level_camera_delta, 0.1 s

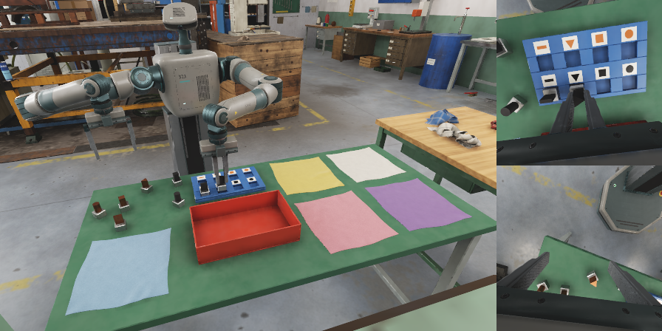R -540 495 974, 0 100 0, 87 0 49, 128. L -117 581 882, 0 100 0, 96 0 28, 21. Base. Camera 653, -1 51 86, 100 3 0

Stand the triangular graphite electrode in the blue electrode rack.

R500500500500500500500 L500508500500500500479
